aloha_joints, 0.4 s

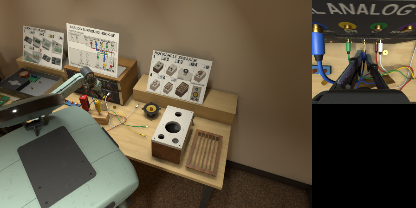R joints 3 90 70 88 -80 -94 -29, 653 -456 922, 15 -27 -95, -87 -50 0, 11. Torso joints 605. Base. Camera -506 -9 1921, 56 -47 -68, -64 -76 1
[0.045, 1.572, 1.230, 1.539, -1.402, -1.635, -0.505, 0.09, 0.605, 0.000, 0.000, 0.000]

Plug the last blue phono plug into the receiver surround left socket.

[0.053, 1.567, 1.235, 1.529, -1.395, -1.629, -0.502, 0.00, 0.605, 0.000, 0.000, 0.000]
